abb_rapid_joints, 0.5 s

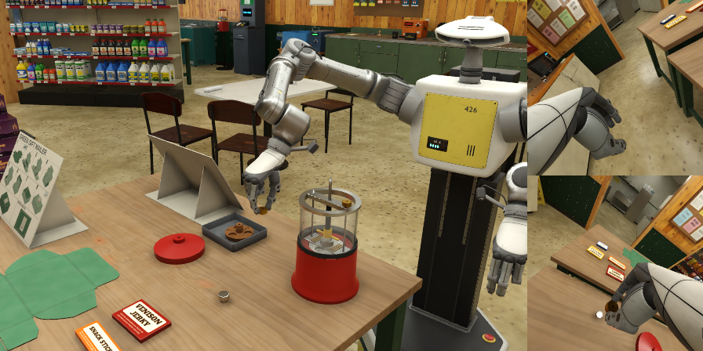R joints 105 58 -111 77 -96 49 -118, 763 -260 286, 1 0 -100, 97 -25 1, 10, tips 16 32 133, 16 68 135, 7 49 68, -11 46 60. L joints 82 76 -100 131 39 -64 101, 600 275 204, 0 0 -100, -99 -17 0, 30, tips 15 -27 134, 25 -73 135, 7 -74 135, -11 -44 71. Torso joints 680. Base. Camera 1569 411 794, -72 -59 -37, -64 77 0
T_ROB_R: MoveAbsJ [105.3,58.0,-111.1,77.4,-95.6,49.1,-118.0], vmax, fine, tool0;
T_ROB_R: g_MoveTo 9.8;
T_ROB_R: Set_thumb [15.6,32.3,133.5];
T_ROB_R: Set_index [16.5,67.8,134.9];
T_ROB_R: Set_middle [7.0,48.7,67.8];
T_ROB_R: Set_ring [-11.0,46.4,60.0];
T_ROB_L: MoveAbsJ [82.1,76.4,-100.5,130.9,39.1,-64.1,100.5], vmax, fine, tool0;
T_ROB_L: g_MoveTo 30.0;
T_ROB_L: Set_thumb [14.7,-27.3,134.5];
T_ROB_L: Set_index [25.3,-73.2,135.2];
T_ROB_L: Set_middle [6.7,-73.9,135.4];
T_ROB_L: Set_ring [-10.8,-43.8,71.3];
Set_torso [680.4];
Set_base [0.0,0.0,0.0];

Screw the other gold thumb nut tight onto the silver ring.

T_ROB_R: MoveAbsJ [117.3,63.6,-111.2,92.0,-95.9,63.9,-103.7], vmax, fine, tool0;
T_ROB_R: g_MoveTo 0.0;
T_ROB_R: Set_thumb [16.4,48.2,128.7];
T_ROB_R: Set_index [18.6,53.2,130.0];
T_ROB_R: Set_middle [6.9,48.2,68.2];
T_ROB_R: Set_ring [-10.9,45.6,60.6];
T_ROB_L: g_MoveTo 30.4;
T_ROB_L: Set_thumb [14.6,-26.6,133.8];
T_ROB_L: Set_index [25.8,-72.4,135.2];
T_ROB_L: Set_middle [6.7,-73.7,135.3];
T_ROB_L: Set_ring [-10.8,-43.7,71.4];
